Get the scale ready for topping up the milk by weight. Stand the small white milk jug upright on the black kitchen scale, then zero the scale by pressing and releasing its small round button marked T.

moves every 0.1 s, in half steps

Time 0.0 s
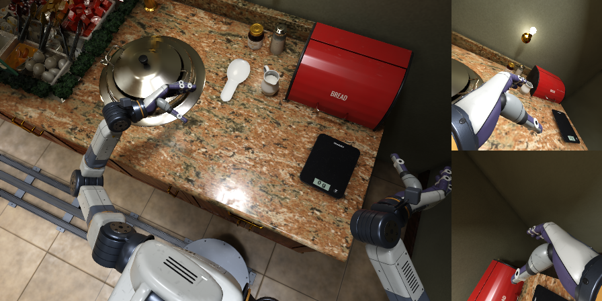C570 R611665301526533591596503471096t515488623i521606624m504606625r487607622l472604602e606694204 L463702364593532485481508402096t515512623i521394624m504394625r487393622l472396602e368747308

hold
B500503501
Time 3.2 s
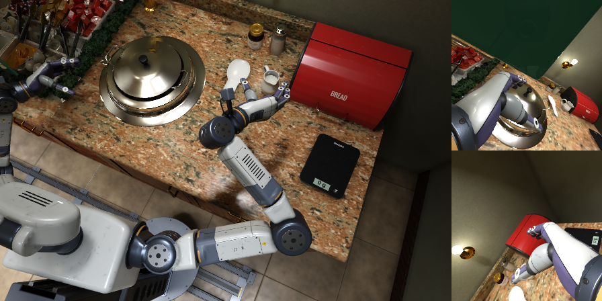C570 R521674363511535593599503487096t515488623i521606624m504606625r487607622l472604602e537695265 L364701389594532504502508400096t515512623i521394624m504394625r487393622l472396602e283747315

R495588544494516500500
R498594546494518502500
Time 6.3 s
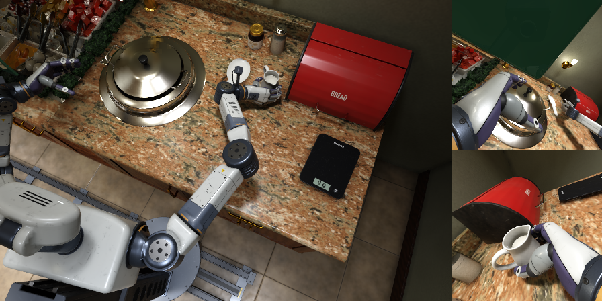C570 R536755417546549574585500447072t515504624i521590626m504592625r488591622l472594607e506708319 L364702389594532504502508400096t515512623i521394624m504394625r487393622l472396602e282747315

Rt500505500i500496500m500501500r500495500
Rt500505500i500496500m500502500r500495500l500493501
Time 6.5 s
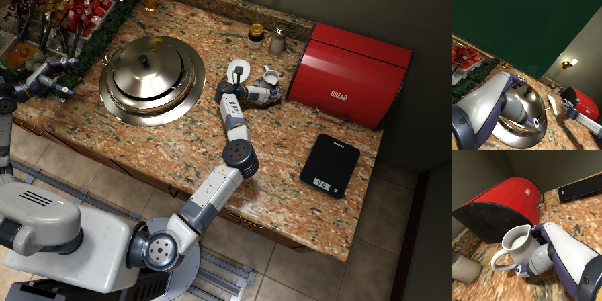C570 R536756417546549574585500447069t515506624i521588625m504591625r488588622l472584609e506708319 L364702389594532504502508400096t515512623i521394624m504394625r487393622l472396602e282747315

Rt500508500m500497500r500496500l500502500
Rt501524498i500487500m500491500
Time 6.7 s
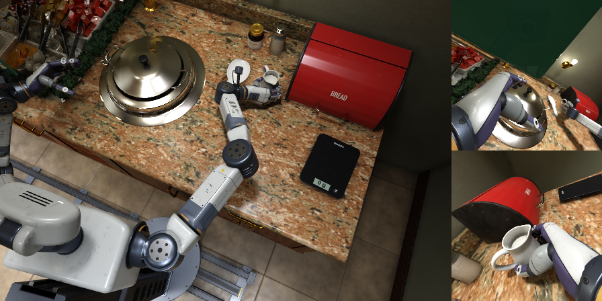C570 R536756417546549574585500447068t515507624i521588625m504591625r488586622l472583609e506708319 L364702389594532504502508400096t515512623i521394624m504394625r487393622l472396602e282747315

Rt502540492i499478498m500487499r500495500
Rt503544489i499476497m500487498r500494500
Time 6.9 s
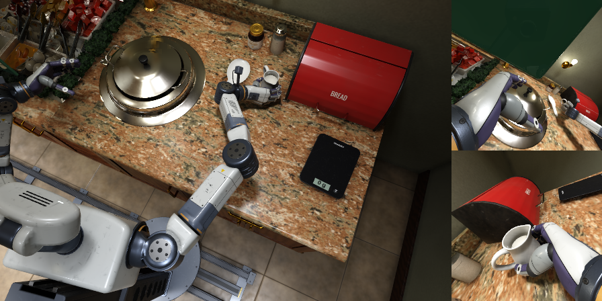C570 R536756417546549574585500447065t516509624i521587626m504590625r488586622l472586609e506708319 L364702389594532504502508400096t515512623i521394624m504394625r487393622l472396602e282747315

Rt503545488i499474497m500485498r500493500l500498500
hold
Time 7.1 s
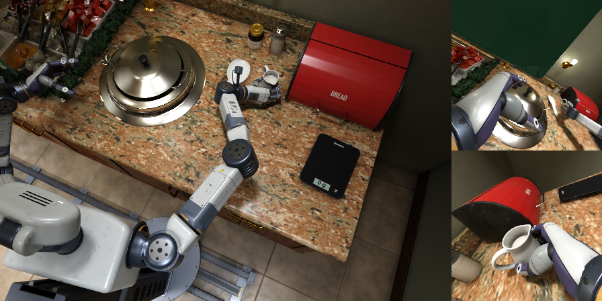C570 R536756417546549574585500448064t516509624i521587625m503590625r487585622l472585609e505708319 L364702389595532504502508400096t515512623i521394624m504394625r487393622l472396602e282747315

Rt502545488m501485498
hold
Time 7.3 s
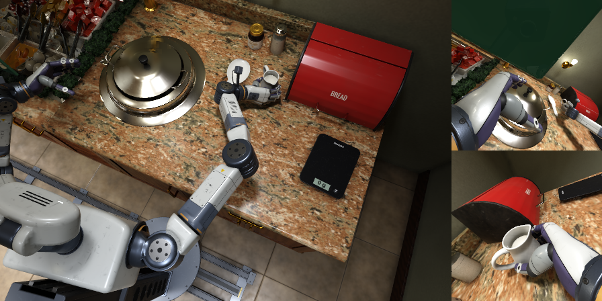C570 R536756417546549574585500448064t516509625i521587625m503590625r487585622l472584609e505708319 L364702389595532504502508400096t515512623i521394624m504394625r487393622l472396602e282747315

hold
R502492500
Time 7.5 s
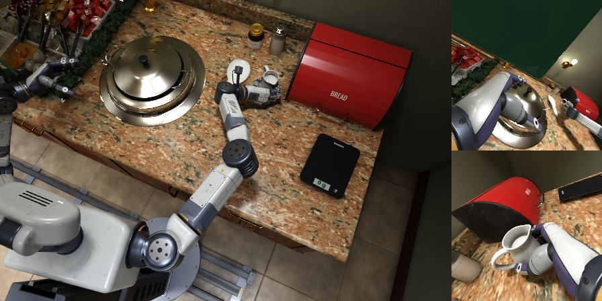C570 R536756417546549574585500447064t516509625i521587626m504590625r487585622l472584609e505708319 L364702389595532504502508400096t515512623i521394624m504394625r487393622l472396602e282747315

R502482498
R501468492
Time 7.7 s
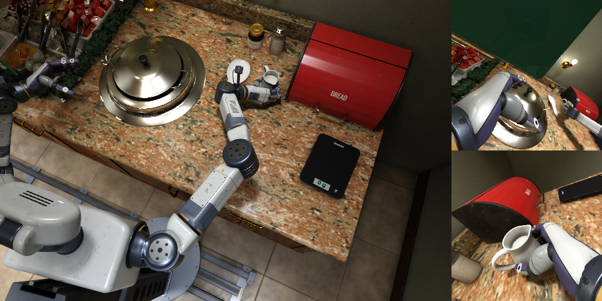C570 R536755417546549574585500447064t515509625i521587626m503590625r487585622l472584609e506708319 L364702389594532504502508400096t515512623i521394624m504394625r487393622l472396602e282747315

R499458486
R498456480
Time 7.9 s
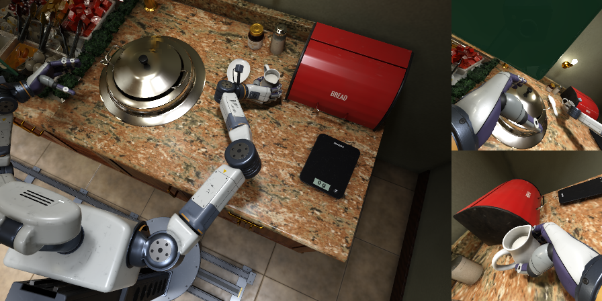C570 R536751415546549574585500447064t515509625i521587626m503590625r487585622l472584609e508705317 L364702389594532504502508400096t515512623i521394624m504394625r487393622l472396602e283747315

R499466482
R501480488
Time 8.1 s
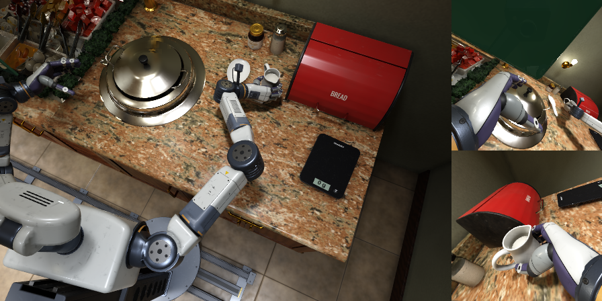C570 R536749414546549574585500447064t515509625i521586626m503590625r487585622l472584609e510703316 L364702389594532504502508400096t515512623i521394624m504394625r487393622l472396602e282747315

R500492496
hold
